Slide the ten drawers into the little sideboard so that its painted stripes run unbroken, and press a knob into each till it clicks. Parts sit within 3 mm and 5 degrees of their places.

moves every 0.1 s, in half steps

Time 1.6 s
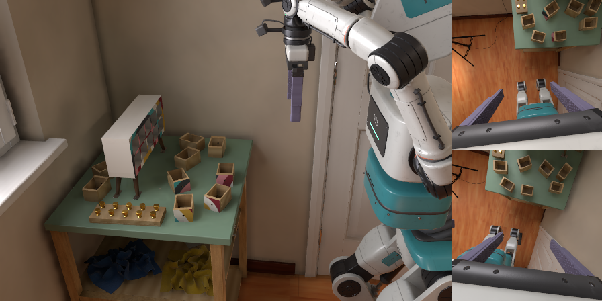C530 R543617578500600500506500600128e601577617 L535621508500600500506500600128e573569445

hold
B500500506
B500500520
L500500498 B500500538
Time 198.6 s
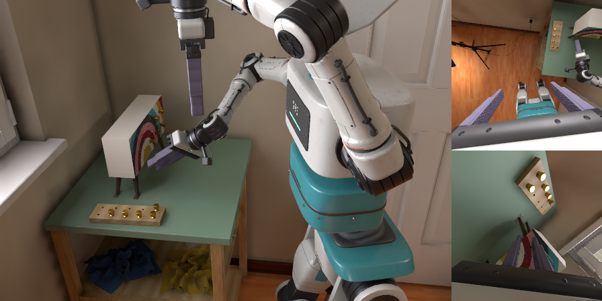C530 R429689550422561514444442441028e516625604 L477593461500600500489500599128e525541405

R513544399555426454500e442498470
R513548405559428462500
R512546419556436472500
R509542437549448482500
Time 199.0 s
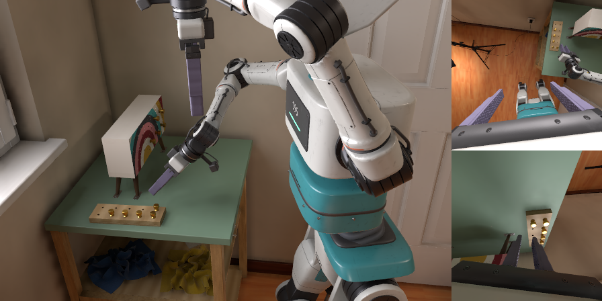C530 R432699531435576507475488404028e502626595 L476593461500600500489500599128e525541405

R505534460533464492500
R502522478516480497500
R501510492506492500500
hold
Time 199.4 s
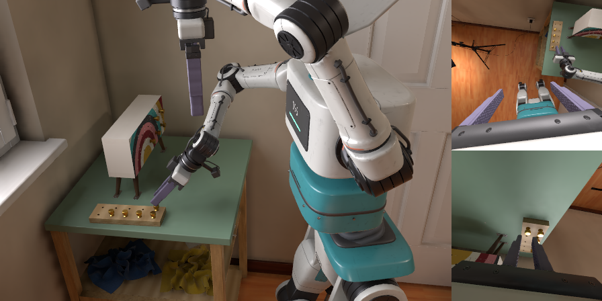C530 R433704527436576508488500401028e497628590 L476593461500600500489500599128e525541405

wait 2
R500500500
R500502500
R500506500
R500514500
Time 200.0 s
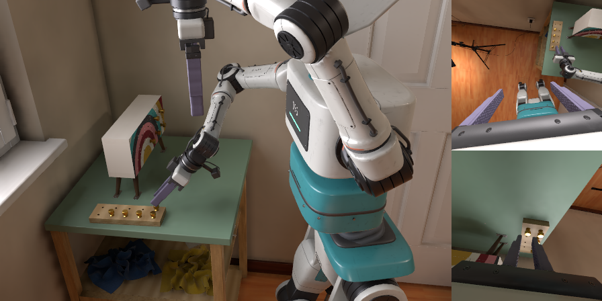C530 R432705527436576508488500401028e497629590 L476593461500600500489500599128e525541405

R500524498
R502530498
R502526498500500498500
R500518500500500498472
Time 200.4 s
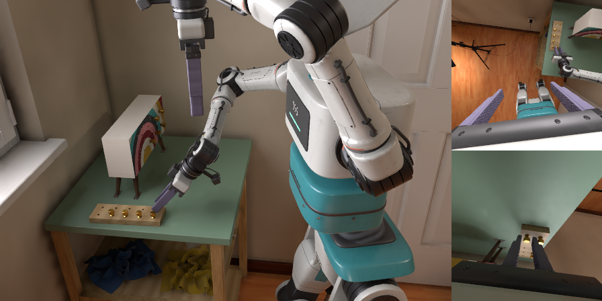C530 R433710527436577508487500401028e496631588 L476593461500600500489500599128e525541405

R500508500
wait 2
R500500500
hold
R500498500
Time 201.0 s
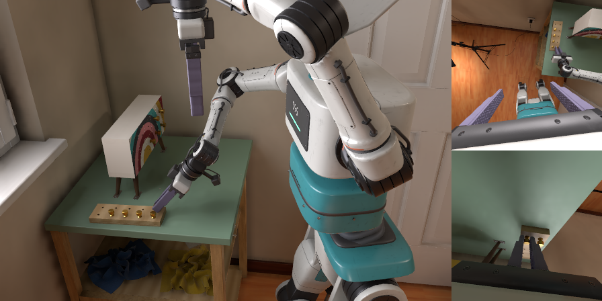C530 R433711527437577508488500401016e496632588 L476593461500600500489500599128e525541405

R500492500
R500482502498502502500
R499468512490510503500
R498458526478522504500
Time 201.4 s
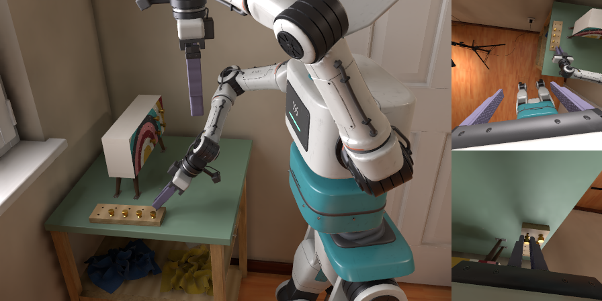C530 R433707528436576508484497401016e498630590 L476593461500600500489500599128e525541405

R498454550463540511500
R497452572449556520500
R495452589442566530500
R491452597441570538500
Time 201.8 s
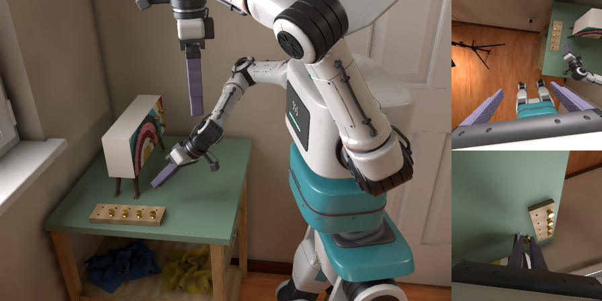C530 R432696542429570508452460422016e511626601 L476593461500600500489500599128e525541405

R492452603445572548500
R492450605452574556500e533500514
R492446609461576563500
R496444613471576568500
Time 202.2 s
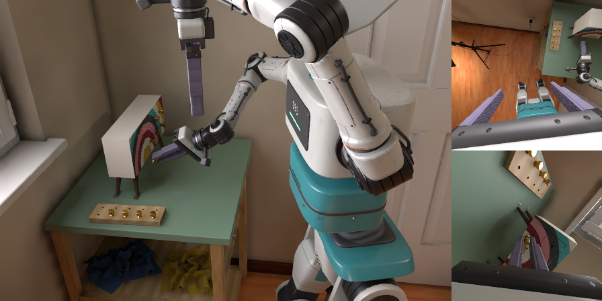C530 R430685566415543530449418475016e520626606 L477592461500600500489500599128e525541405

R500446610481574570500
R502448604489570569500
R498458584496558556500
R494470561501544540500
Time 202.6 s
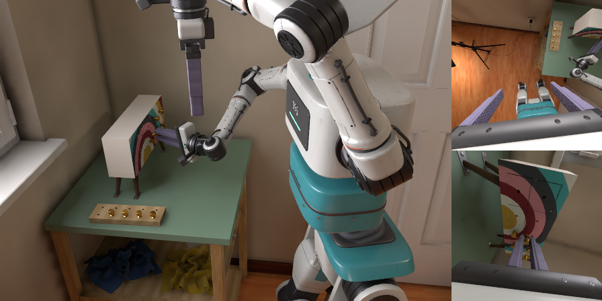C530 R429674588426508567490401501016e515637600 L476593461500600500489500599128e525541405

R491484535502526522500
R489494515501510508500
R492498505
hold
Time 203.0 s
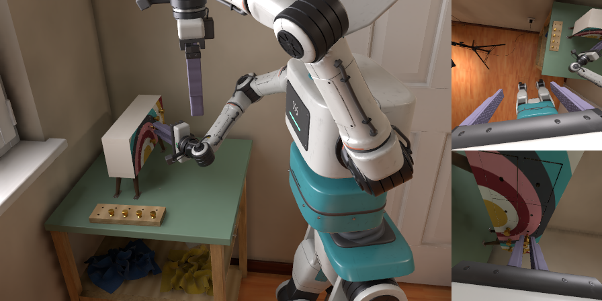C530 R427672593435500576500400500016e512640596 L476593461500600500489500599128e525541405

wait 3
R498500500
hold
hold
R500500498
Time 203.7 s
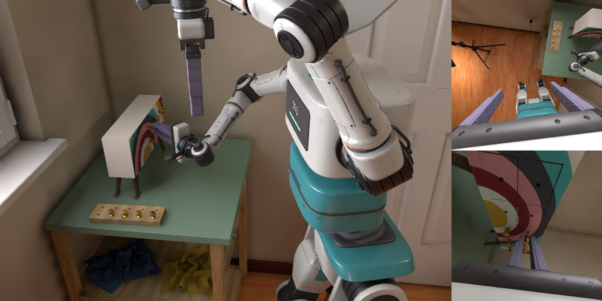C530 R427672593435501576500400501016e512640596 L476593461500600500489500599128e525541405

hold
hold
R500498500
R498498500502500502500
R496498502
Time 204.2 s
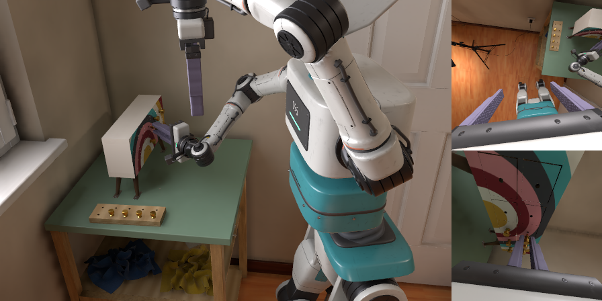C530 R427672592435500576500400500016e512640596 L476593461500600500489500599128e525541405

R494500500
R490500501e490494497
R488500503
R486498503
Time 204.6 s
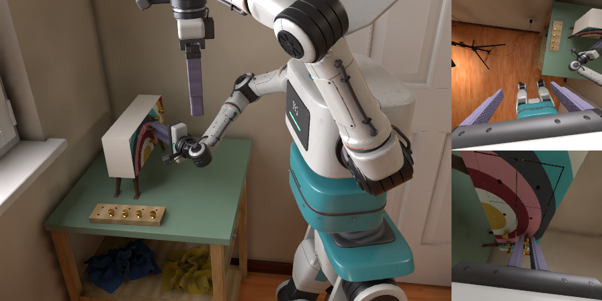C530 R425672593435499576501400499016e510640595 L476593461500600500489500599128e525541405

R484498501
R480498501
R478496504
R480496503
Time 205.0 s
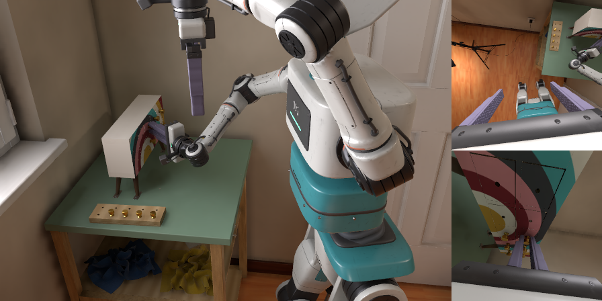C530 R423672593435500576500400500016e509640594 L477592461500600500489500599128e525541405

hold
hold
hold
R494498500500500500510
R500500500500500500512
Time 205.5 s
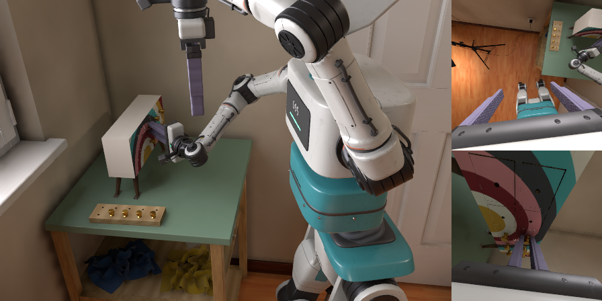C530 R423672593436500577500400500016e509640594 L477592461500600500489500599128e525541405

hold
hold
hold
R504500500
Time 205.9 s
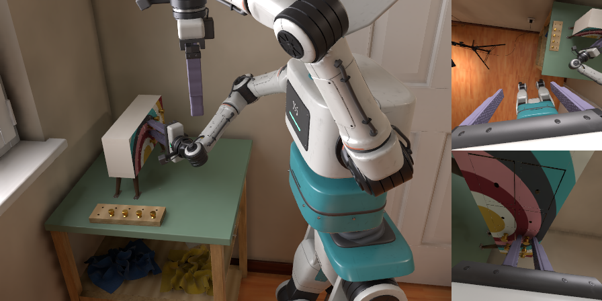C530 R423672593436500577500400500028e509640594 L476593461500600500489500599128e525541405

R512500497
R521502492500498498500
R526506474499490490500
R524510450498478478500
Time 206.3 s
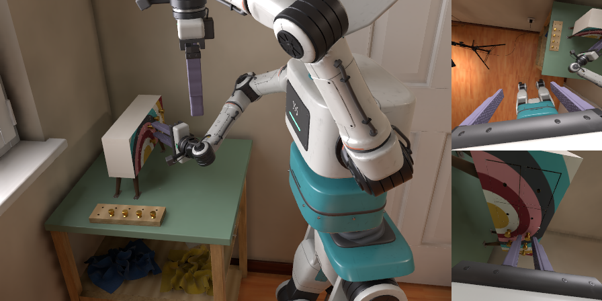C530 R428673589431504573494400500028e511639596 L476593461500600500489500599128e525541405

R510516421499462462500
R496522394502446448500
R483526377510438439500
R474532372517432435500e493460511
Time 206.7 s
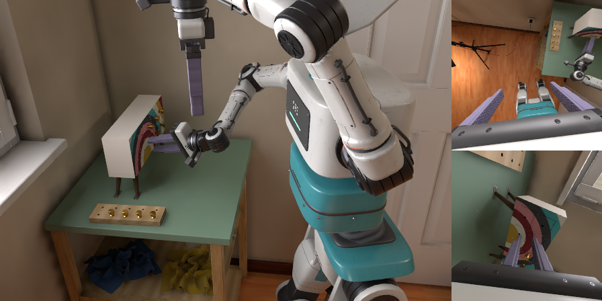C530 R426678565416533542457411485028e515633601 L477593461500600500489500599128e525541405

R463538376525430436500e476464500
R454544387534430439500
R440550398542428443500
R431554407548428448500
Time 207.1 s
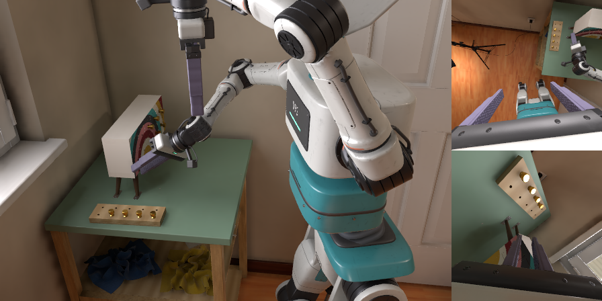C530 R416688542424563513445446436028e506627598 L476592461500600500489500599128e525541405

R427556413553430458500
R428554417556432466500
R437550432552440476500
R448544448543452485500
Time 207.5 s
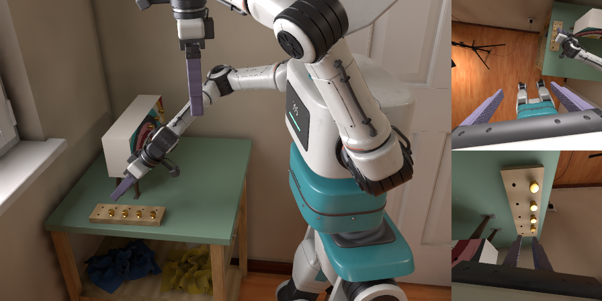C530 R403698527435575508472485405028e488626581 L476593461500600500489500599128e525541405

R465534466529468492500
R481522483516484497500
R492510495506494500500
hold
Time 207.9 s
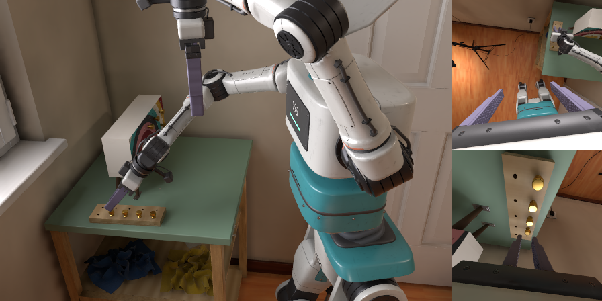C530 R398704522436577509487500401028e483627573 L476593461500600500489500599128e525541405

R498500500
hold
R500502500
R500508500
R500514500
R500524500
